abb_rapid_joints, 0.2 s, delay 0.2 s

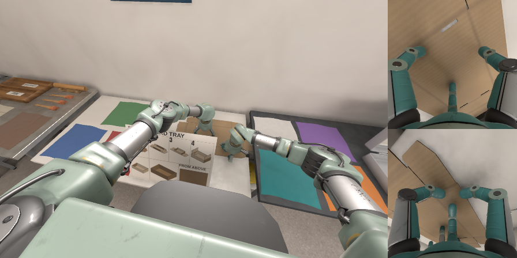R joints 62 24 -92 83 -147 84 100, 523 -114 812, 13 0 -99, -51 86 -7, 30, tips 0 -23 132, 20 12 132, -20 12 133. L joints 75 1 -118 42 103 -58 -114, 656 57 826, 26 1 -97, 97 2 26, 110, tips 0 63 146, 55 -32 146, -55 -31 147. Torso joints 475. Base. Head 12 50. Camera 101 15 1506, 63 13 -77, 21 -98 0
T_ROB_R: MoveAbsJ [61.9,23.8,-92.0,83.3,-146.8,84.4,100.4], vmax, fine, tool0;
T_ROB_R: g_MoveTo 30.0;
T_ROB_R: Set_thumb [0.0,-23.0,132.3];
T_ROB_R: Set_index [19.8,11.6,132.5];
T_ROB_R: Set_middle [-20.0,11.5,132.7];
T_ROB_L: MoveAbsJ [74.7,1.1,-117.6,41.8,102.7,-58.1,-114.0], vmax, fine, tool0;
T_ROB_L: g_MoveTo 110.3;
T_ROB_L: Set_thumb [0.0,62.8,146.5];
T_ROB_L: Set_index [54.9,-32.3,146.3];
T_ROB_L: Set_middle [-54.8,-30.9,146.5];
Set_torso [474.8];
Set_base [0.0,0.0,0.0];
Set_head [11.9,50.0];

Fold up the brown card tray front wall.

T_ROB_R: MoveAbsJ [61.8,23.6,-92.0,82.9,-146.6,84.3,100.1], vmax, fine, tool0;
T_ROB_R: g_MoveTo 29.7;
T_ROB_R: Set_thumb [0.0,-22.7,131.5];
T_ROB_R: Set_index [19.5,11.7,132.6];
T_ROB_R: Set_middle [-20.3,11.5,132.7];
T_ROB_L: MoveAbsJ [73.0,0.0,-117.3,38.8,102.3,-57.2,-116.1], vmax, fine, tool0;
T_ROB_L: g_MoveTo 111.3;
T_ROB_L: Set_thumb [0.0,63.0,146.5];
T_ROB_L: Set_index [52.8,-30.4,147.2];
T_ROB_L: Set_middle [-55.8,-36.9,146.5];
Set_base [0.2,-0.1,0.0];
Set_head [11.8,50.0];
